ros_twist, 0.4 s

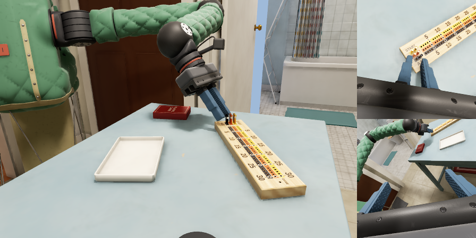R 647 -86 1058, -4 92 -39, 93 -11 -36, 110. L 786 518 840, 55 33 -77, 51 -86 0, 18. Camera 1279 231 1038, -88 32 -35, 35 93 -3

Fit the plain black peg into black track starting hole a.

right_twist: {linear: {x: 0.000, y: 0.000, z: 0.000}, angular: {x: 0.00, y: 0.00, z: 0.00}}
right_gripper: {position: 0.110}
left_twist: {linear: {x: -0.035, y: -0.021, z: 0.073}, angular: {x: 0.00, y: 0.00, z: 0.00}}
left_gripper: {position: 0.053}
